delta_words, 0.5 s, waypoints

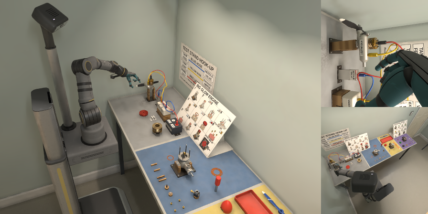R -150 896 1574, 49 84 -25, 56 -9 82, 44, tips 13 2 100, 12 81 103, 5 37 62. Base. Camera 1108, 1 57 82, 100 -2 0

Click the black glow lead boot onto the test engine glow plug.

R right 29 down 71 near 130 tipaway 13 cw 20 tipleft 20 open 11t499491505i500505503m500500500 B500500500
